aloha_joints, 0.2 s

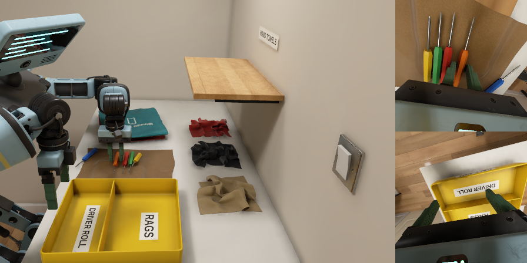R joints 162 81 -100 117 108 -111 39, 393 -420 161, 0 0 -100, 0 100 0, 110. L joints 124 12 -83 95 89 -98 -7, 484 -6 31, 0 1 -100, -100 0 0, 25. Torso joints 271. Base. Camera 627 -1196 661, 12 91 -40, 99 -10 5
[2.168, 0.205, -1.450, 1.659, 1.562, -1.702, -0.123, 0.23, 2.830, 1.415, -1.740, 2.046, 1.881, -1.934, 0.678, 1.00, 0.271, 0.000, 0.000, 0.000]

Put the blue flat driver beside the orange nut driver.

[2.185, 0.213, -1.433, 1.655, 1.580, -1.722, -0.132, 0.23, 2.830, 1.414, -1.740, 2.045, 1.881, -1.934, 0.679, 1.00, 0.271, 0.000, 0.000, 0.000]
